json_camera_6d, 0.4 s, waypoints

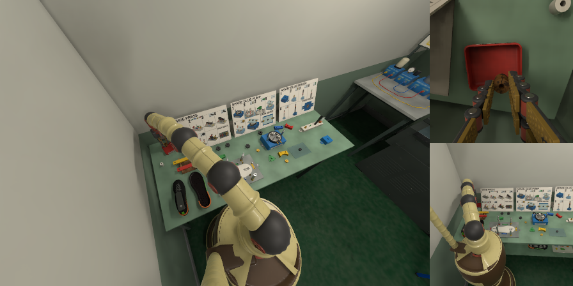R -388 0 1115, 0 54 84, -81 49 -31, 22. Base. Camera 1013, 1 -55 -84
{"arm": {"position": [-0.388, 0.000, 1.115], "rotation": [0.582, 0.681, -0.445, -0.814, 0.490, -0.313], "gripper": 0.022}, "base": [0.000, 0.000, 0.000]}

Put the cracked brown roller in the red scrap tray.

{"arm": {"position": [-0.382, 0.002, 1.117], "rotation": [0.582, 0.681, -0.445, -0.813, 0.490, -0.313], "gripper": 0.016}, "base": [0.000, 0.000, 0.000]}
